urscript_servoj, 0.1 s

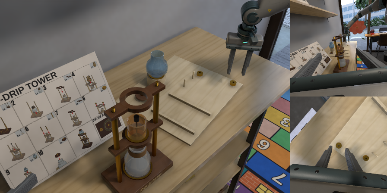R joints 87 71 -121 98 -96 56 -91, 497 -528 880, 0 0 -100, 87 50 0, 48. L joints -2 67 -7 97 151 -70 87, 484 357 1112, 19 -98 -10, -98 -19 0, 128. Torso joints 839. Camera 189 480 1611, 46 -59 -67, -78 -62 1
servoj([1.5138, 1.2403, -2.1091, 1.7065, -1.6813, 0.9861, -1.5888]) # right
rq_move(160) # right
servoj([-0.0274, 1.1694, -0.1155, 1.6940, 2.6438, -1.2153, 1.5134]) # left
rq_move(0) # left
set_torso([0.839])

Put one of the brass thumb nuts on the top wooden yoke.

servoj([1.5008, 1.2340, -2.1110, 1.6985, -1.6845, 0.9720, -1.5873]) # right
rq_move(159) # right
